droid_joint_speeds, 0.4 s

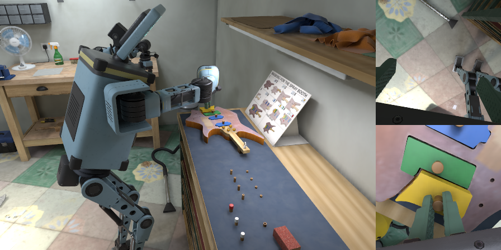R joints 111 -2 -89 53 87 -90 122, 583 28 90, 0 0 -100, -92 -39 0, 13. L joints 135 83 -96 121 -80 101 -142, 374 415 191, 1 0 -100, -2 -100 0, 110. Torso joints 436. Base. Camera -231 -1155 711, 44 77 -46, 86 -50 -2

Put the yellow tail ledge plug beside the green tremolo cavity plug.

[-0.04, -0.02, 0.00, -0.04, -0.03, 0.06, -0.02, 1.00, 0.00, 0.00, 0.00, 0.00, 0.00, 0.00, 0.00, 0.00, 0.000, 0.000, 0.000, 0.000]
